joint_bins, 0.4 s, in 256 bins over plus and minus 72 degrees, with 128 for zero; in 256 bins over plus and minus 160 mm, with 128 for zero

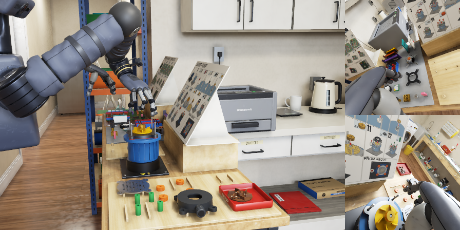R joints 125 9 -116 100 104 -102 151, 475 -80 218, 2 -4 -100, 30 -95 4, 96, tips 15 -14 122, 21 109 123, 4 111 125, -12 64 104, -21 39 59. L joints 66 71 -42 126 70 -91 47, 471 305 240, 0 0 -100, -100 0 0, 96, tips 15 12 123, 21 -106 124, 4 -106 125, -13 -107 122, -28 -104 102. Torso joints 635. Base. Camera -62 -1149 446, 52 83 -20, 85 -53 -1

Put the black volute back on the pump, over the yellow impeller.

129 130 128 130 127 128 127 255 128 128 128 128 129 127 128 128 128 128 138 134 128 128 128 128 128 128 128 128 128 128 255 128 128 128 128 128 128 128 128 128 128 128 128 128 128 128 128 128 128 128
